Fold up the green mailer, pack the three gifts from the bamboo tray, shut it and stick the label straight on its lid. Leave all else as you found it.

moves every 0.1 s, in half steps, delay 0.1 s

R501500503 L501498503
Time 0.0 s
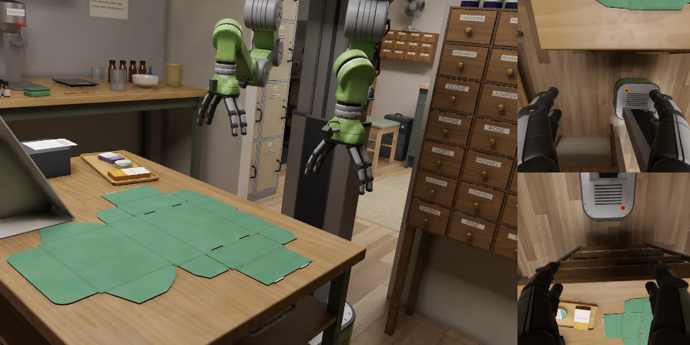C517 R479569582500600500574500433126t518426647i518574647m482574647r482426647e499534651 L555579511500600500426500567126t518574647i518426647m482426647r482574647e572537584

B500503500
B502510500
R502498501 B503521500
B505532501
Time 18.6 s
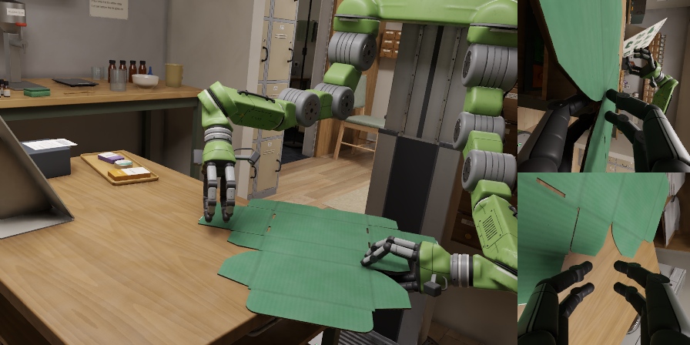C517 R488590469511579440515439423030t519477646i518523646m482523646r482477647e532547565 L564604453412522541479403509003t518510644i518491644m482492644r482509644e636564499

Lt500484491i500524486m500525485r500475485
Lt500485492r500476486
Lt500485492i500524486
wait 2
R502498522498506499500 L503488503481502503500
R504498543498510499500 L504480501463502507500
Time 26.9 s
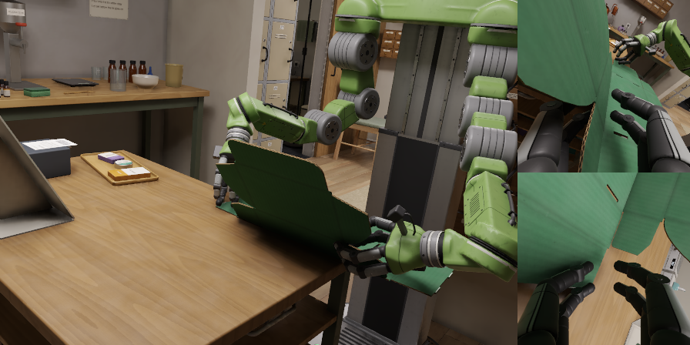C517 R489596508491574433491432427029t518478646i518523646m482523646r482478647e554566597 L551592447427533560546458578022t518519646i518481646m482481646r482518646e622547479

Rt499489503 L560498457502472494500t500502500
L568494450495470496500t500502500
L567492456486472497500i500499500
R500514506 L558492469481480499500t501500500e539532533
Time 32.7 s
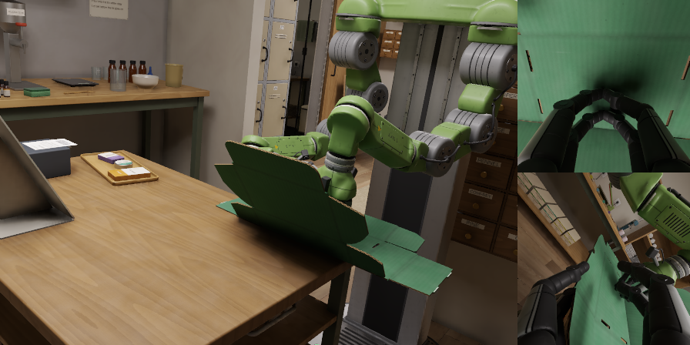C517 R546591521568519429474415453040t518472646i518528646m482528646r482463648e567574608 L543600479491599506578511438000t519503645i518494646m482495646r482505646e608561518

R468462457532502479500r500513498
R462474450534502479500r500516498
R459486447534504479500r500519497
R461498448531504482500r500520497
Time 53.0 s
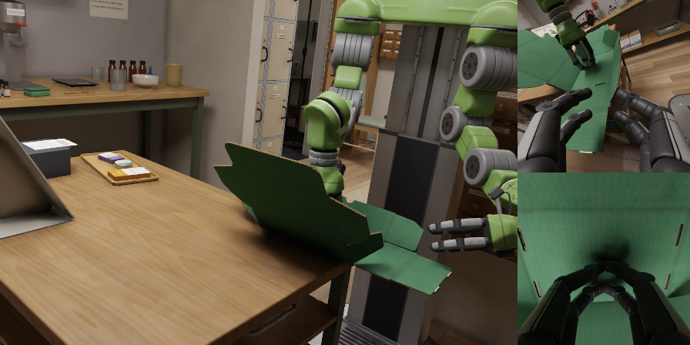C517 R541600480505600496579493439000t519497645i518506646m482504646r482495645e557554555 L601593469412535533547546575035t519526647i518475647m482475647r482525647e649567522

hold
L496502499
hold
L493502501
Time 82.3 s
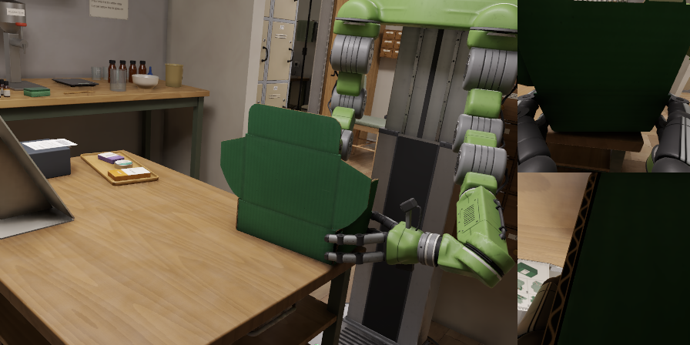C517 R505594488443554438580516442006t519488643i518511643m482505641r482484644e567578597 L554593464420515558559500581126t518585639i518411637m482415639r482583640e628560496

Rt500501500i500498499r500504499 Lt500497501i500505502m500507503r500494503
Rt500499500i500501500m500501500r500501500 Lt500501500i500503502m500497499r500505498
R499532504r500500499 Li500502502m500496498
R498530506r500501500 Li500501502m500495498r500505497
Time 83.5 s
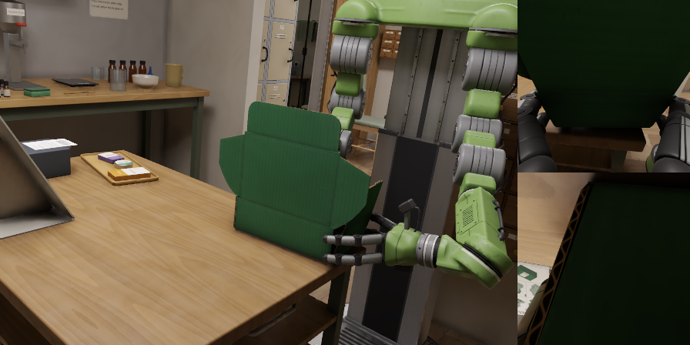C517 R504595489444557440580518442009t519486643i518512643m482506641r482481645e567578597 L553594463420515559559500581126t518589638i518413639m482412638r482587638e628560496

hold
Rt500503499r500506498 Lt500497501
Rt500495503i500506504m500509506r500498501 Lt500500499i500499499m500498499r500502499
Rt500494503i500503504m500506506r500497502 Lt500506494i500491494m500492495r500508495
Rr500496502 Lt500510492i500488492m500490494r500509494
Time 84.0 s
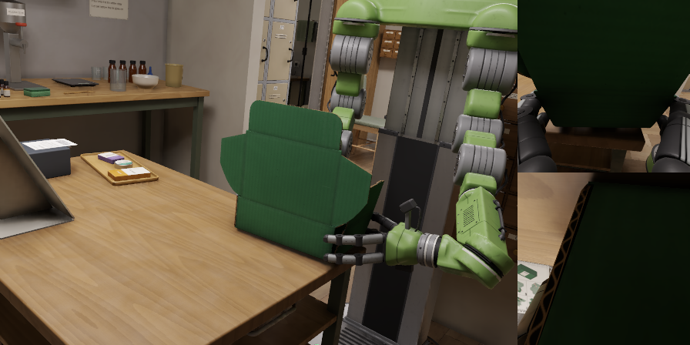C517 R504595489444556439580518442011t519486644i518513644m482508642r482481645e567578597 L553593463420515559559500581126t518588637i518413639m482412638r482588638e628560496

Rt500497501i500497501m500498501r500498501 Lt500509492r500507495
Ri500495500m500495500 Lt500506494i500496497
Ri500495500m500495500 Lt500502499
Ri500495500m500495500 Lt500499502
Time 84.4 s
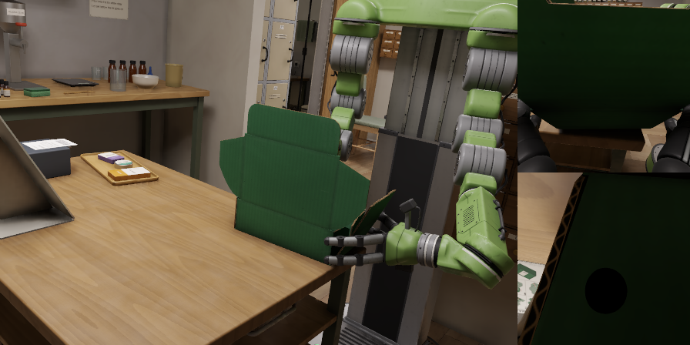C517 R505595489444556439580518443017t519480647i518513647m482511647r482478647e567578597 L553593463420515559559500580126t518599628i518402631m482403632r482597632e628560496

Ri500495500m500495500 Lt500498502
Ri500495500 Lt500499501i500501501r500499501
Rt500501500i500499500m500499500r500501500 Lt500498502i500506504m500505503r500495504
Rt500509497i500489494m500489494r500513496 Lt500497502i500508506m500507505r500492505
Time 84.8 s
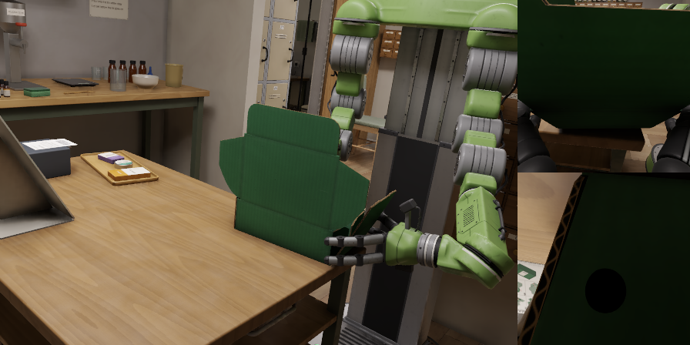C517 R505595489444556438580517443012t519480647i518508647m482505647r482477647e567578597 L553593463420515559559500580126t518598629i518402631m482402632r482597632e628560496

Rt500517493i500478487m500479487r500525490 Li500507505
Rt500521490i500470480m500473481r500533484 Lt500496503i500506503m500506503r500494503
Ri500472482m500475483r500531485 Li500503502m500503501r500498501
Rm500476484 L501500503499500497500t500498502i500501501m500501500
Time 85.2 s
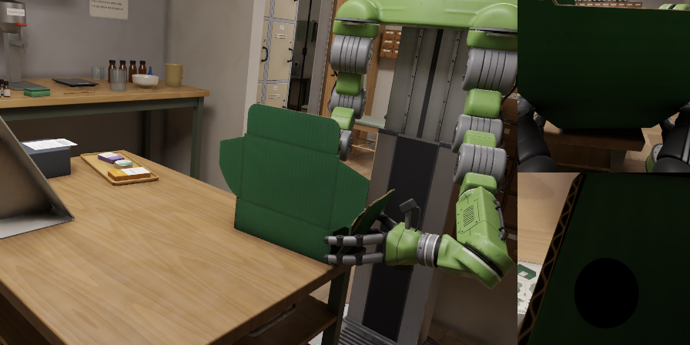C517 R504595489444556439580517443004t519485645i518505645m482500644r482480646e567578597 L553593463420515559559500580126t518597630i518408635m482410637r482590637e628560496

Ri500473483 L516508491492498488500t500499500i500499500m500498499r500501500
L534518479484494476500t500500499
L541518473480492475500t500502499i500499500m500497499r500502499
L540512475482492480500t500502499i500499498m500496497r500504497
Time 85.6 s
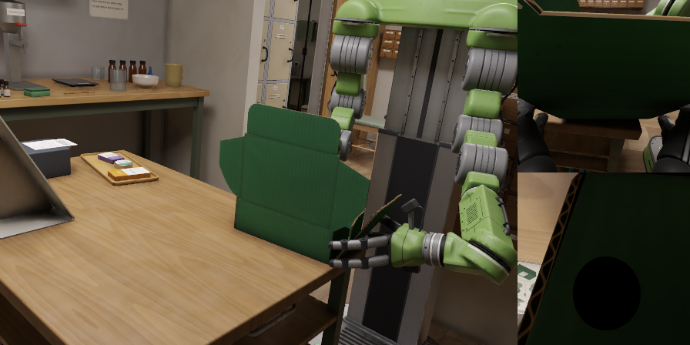C517 R504595489444556439580517443004t519486645i518505645m482500644r482481646e567578597 L557596461421525556558499581126t518596630i518407635m482410636r482590637e630560497

L538506474484494485500t500499501i500501500m500501500r500499500
L538502476486494488500t500497503i500499499m500499499r500499500
L536500476487492490500t500495505i500503502m500501501
L536502476488492493500t500495504i500504502m500503502r500498501
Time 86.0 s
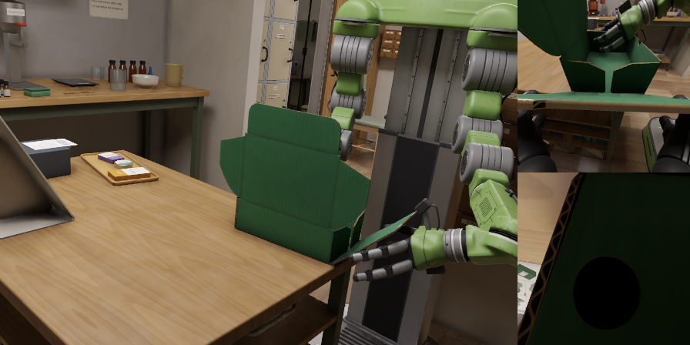C517 R505595489444556438580517443004t519486645i518505645m482500644r482481646e567578597 L565598455422540548554502584126t518596631i518406634m482408635r482591636e634560498

Re500498500 L536500476488492493500t500494505r500498502e514508503
Re500496500 L535502477488494493500t500494504i500504502m500505503r500496503e514510503
L531506482480504501500t500495504i500505504m500505504r500495504
L524508488470516510500t500495504i500504503m500505504r500494504
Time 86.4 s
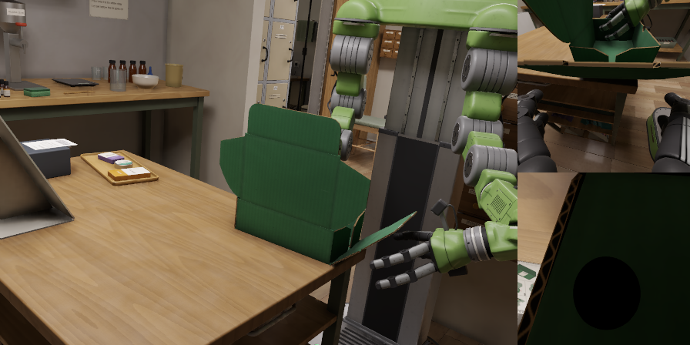C517 R505595489444556439580517443004t519486645i518505645m482500644r482481646e567577597 L572599450422548540549507587126t518589637i518411636m482411637r482588638e637561500

L519510490466524514500t500496503i500504503m500505503r500495503
L517510490466526514500t500495503i500505503m500506504r500494503
L516508487465526516500t500495503i500504503m500506504r500495503
L514506486464526516500i500506504m500505503
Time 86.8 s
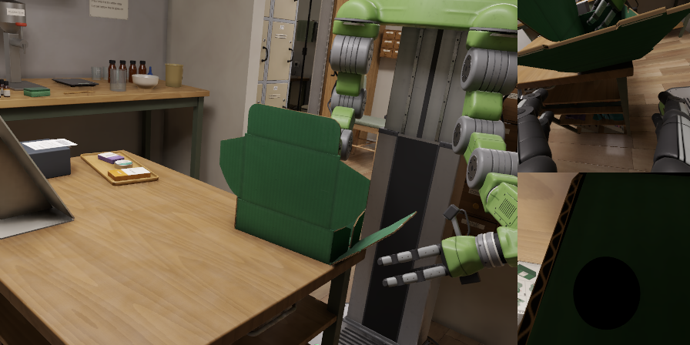C517 R505595489444556439580517443004t519486645i518505645m482500644r482481646e567577597 L577601447424550540559530575126t518583641i518416640m482417642r482582642e638562497

L510502487464524516500t500497502i500504503m500506503r500497502
L510500487466524514500t500495503i500506504m500506503r500496503
L508500486466526514500t500492503i500505503m500505502r500496502
Rm500477485 L506498485466526514500t500495502i500506502m500505501r500495502
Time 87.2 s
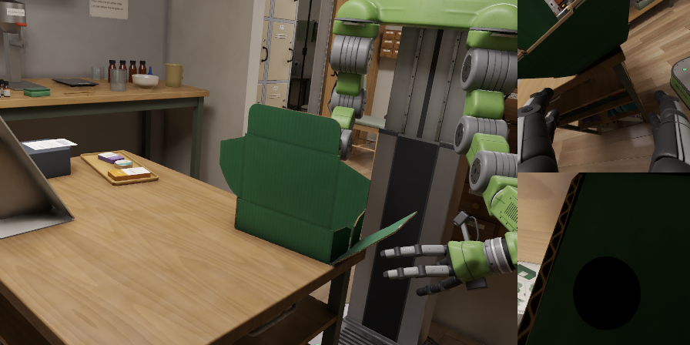C517 R505595489444556438580517443004t519486645i518505645m482500644r482481646e567577597 L579603443425552541566553553126t518578644i518421644m482424646r482578645e638562494

L504494484465524516500t500492501i500507501m500505500r500494501
L503492486465524516500t500493500i500508501m500505500r500494501
L503490486464524516500t500493500m500505500r500494500
L501488487464526514500t500498500i500505500m500505500r500495500
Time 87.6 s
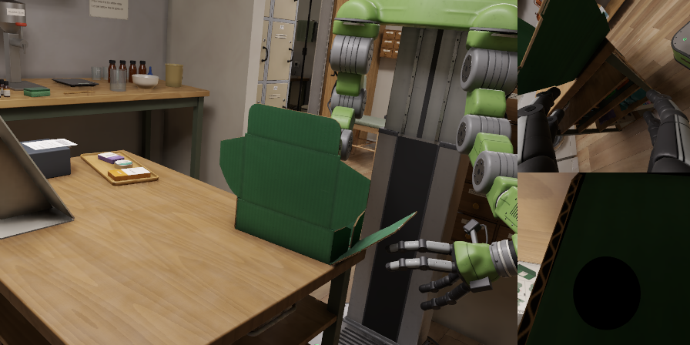C517 R505595489444556438580517443004t519486645i518505645m482500644r482481646e567577597 L580602440427554542566571525122t518568647i518430647m482431647r482571647e638562490

L500486489466526514500t500499500i500504500m500505500r500496500
L497484490465526516500t500497500i500504500m500504500r500495500
L497482490465524516500t500496500i500504500m500505500r500496500
L497480492466524514500i500504500m500504500r500496500
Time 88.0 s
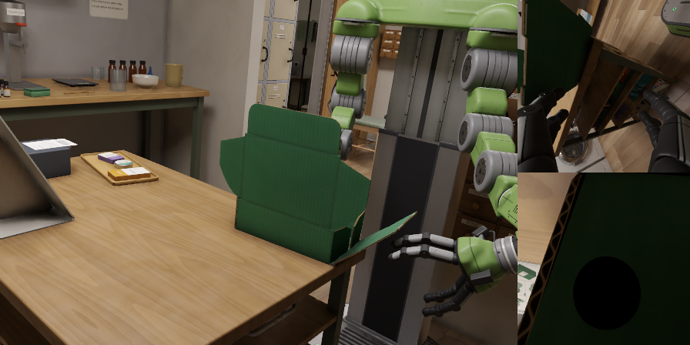C517 R505595489444556438580517443004t519486645i518505645m482500644r482481646e567577598 L580600437428556541560580494112t518564647i518436647m482437647r482564647e637561487

L499486497478516511500t500498500i500504500m500503500r500496500
L500494500t500498500i500503500m500502500
Lt500497500
Lt500496501i500508501m500509501r500492501
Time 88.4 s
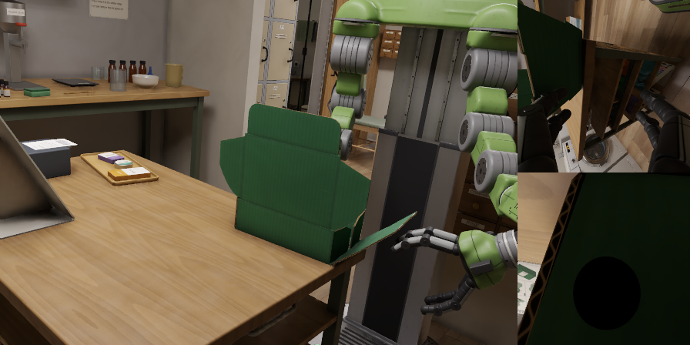C517 R505595489444556438580517443004t519486645i518505645m482500644r482481646e567577598 L580598435429557541551582475104t518560647i518441647m482441647r482559647e637560486

Lt500500499i500501500m500501500r500499500
Lt500497500i500505500m500506500r500494500
L499498504498500499500t500500499i500497499m500496499r500503499
R497500503
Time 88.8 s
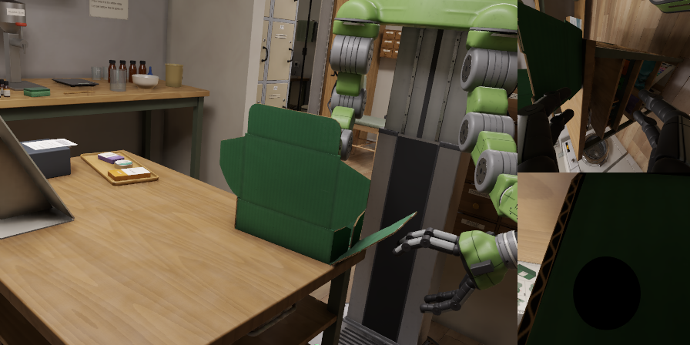C517 R505595489444556438580517443004t519486645i518505645m482500644r482481646e567577598 L580598435429557541552582475097t518558647i518445647m482446647r482555647e637560486

L499496504t500501500
L499496504m500498500
Rr500531484
hold
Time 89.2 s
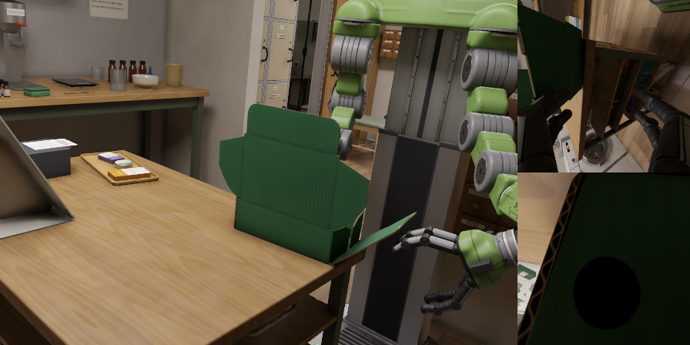C517 R504595489444556439580517443004t519486645i518505645m482500644r482481646e567577597 L580598435429558540552582474100t518558646i518442646m482442646r482558646e637560486

L492488510497500501500t500497500i500502500m500502500r500498500
L472470521494500504500t500492501i500509501m500510501r500490501
Re500512500 L457454532491500507500t500495500i500505500m500505500r500495500e491504516
L453450537488500508500i500504500m500504500r500496500
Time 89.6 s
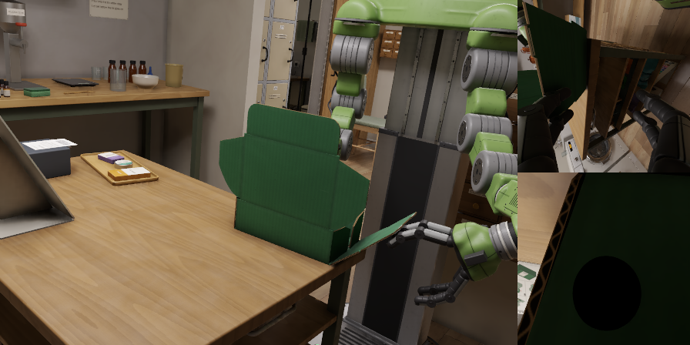C517 R504595489444556439580517443004t519486645i518505645m482500644r482481646e567577597 L576594438428557539550582472090t518553647i518447647m482447647r482553647e636561488

L455454536490498504500i500504500m500504500r500497500
L461462532491498501500t500499500i500503500
Rm500478486 L465470527494498498500t500497500i500505500m500505500r500495500
L468474526494498498500t500496500m500504500r500496500
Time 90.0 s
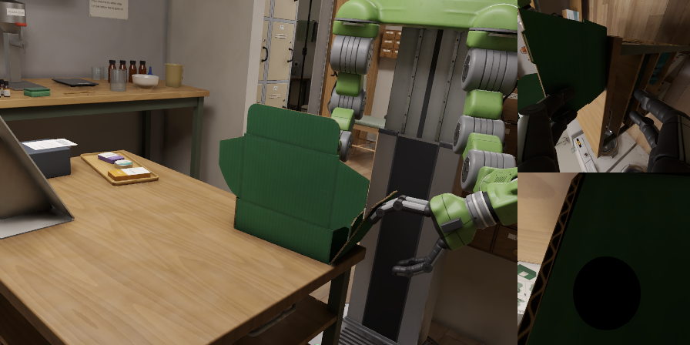C517 R504595489444556439580517443004t519486645i518505645m482500644r482481646e567579597 L567586444426559534549580467084t518552647i518452647m482451647r482549647e634563496

L466476525495498496500t500496500i500504500m500504500r500495500
L466478525494498493500t500496500m500503500
L465482527494500493500t500497500i500503500m500504500r500496500
L465484527494500493500t500497500r500497500
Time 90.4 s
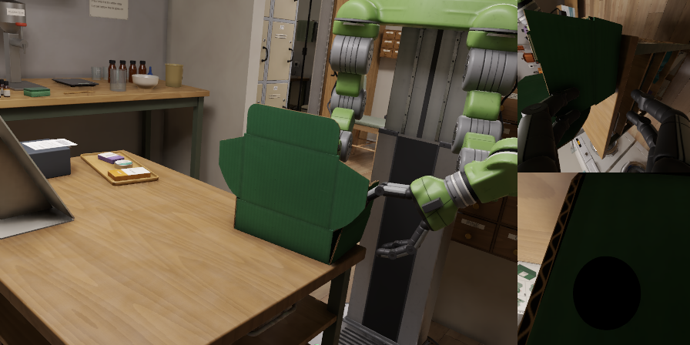C517 R504595489444556439580517443004t519486645i518505645m482500644r482481646e567579597 L561581448428563530553577465073t518546647i518457647m482455647r482544647e631563499

L463490528495500491500t500496500i500503500m500505500r500495500
L457496532495500491500t500495500
L454504533496500494500t500495500i500503500m500505500r500495500
L458514530t500495500
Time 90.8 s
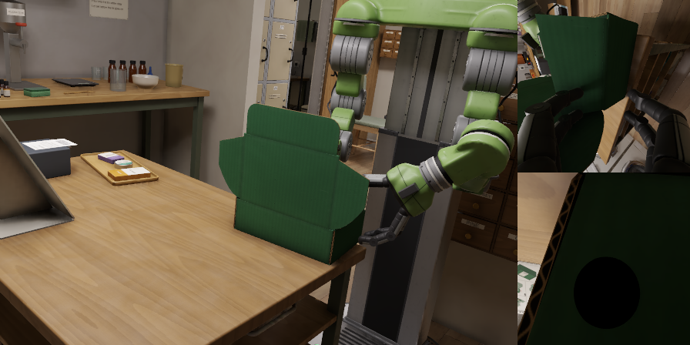C517 R504595489444556439580517443003t519486645i518505645m482500644r482481646e567579597 L552580454432568528557573462062t518541647i518464646m482460647r482540647e627563502

L469516524496500494500t500495500i500499501m500504500r500497500
L480516518488500482500i500504500m500505499r500495499
L487510512479500472500t500493499i500511499m500511498r500489498
L489508511475500466500t500488498i500518497m500518497r500482497
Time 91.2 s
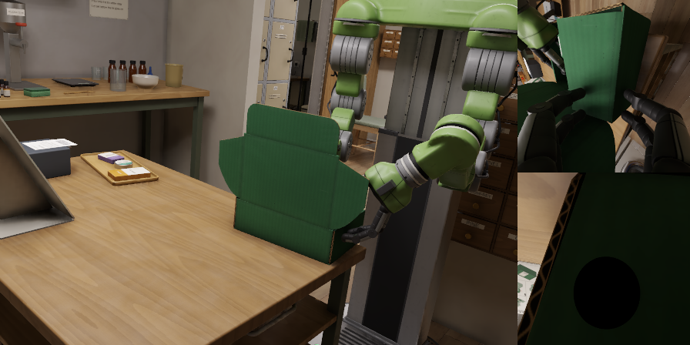C517 R504595489444556439580517443004t519486645i518505645m482500644r482481646e567579597 L547583458438575524563565458054t518536647i518466646m482466646r482535646e623564505

L490510509475500466500i500516497m500514497
L493510508475498466500t500501501i500495501m500494502r500506502
L493512508474498468500t500502501i500491502m500490502r500508502
L493516508471498469500t500503501i500489502m500491502r500509502
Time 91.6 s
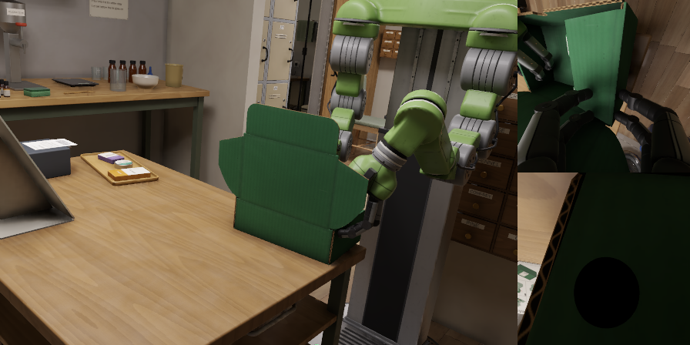C517 R504595489444556439580517443003t519486645i518505645m482500644r482481646e567579597 L546585459458590509576540449040t518530646i518474645m482474646r482527646e617562507

L495518507471498471500t500500501i500495501m500498500r500501500
L497518507467498474500t500499500i500499501
L500518506465498479500t500496500i500499500m500503500r500495500
L503516503464498488500t500496499i500506499m500505499r500495499
